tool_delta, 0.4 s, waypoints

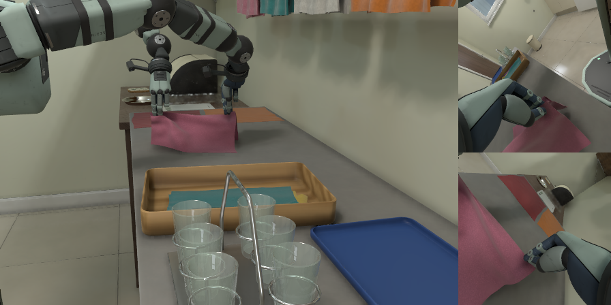R -3 249 1208, 0 100 0, -17 1 99, 0, tips 13 41 102, 19 38 104, 5 42 104, -8 36 47. L -195 248 1165, 0 100 -1, -17 1 99, 0, tips 14 -30 103, 20 -39 104, 5 -34 103, -9 -36 47. Base. Camera 342, 0 29 96, 100 0 0

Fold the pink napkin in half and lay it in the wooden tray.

R500500458500500500500t504523485i495488493m499488492r500500500 L500500456499500500500t502474488i494514492m498510493r500500500 B500500500
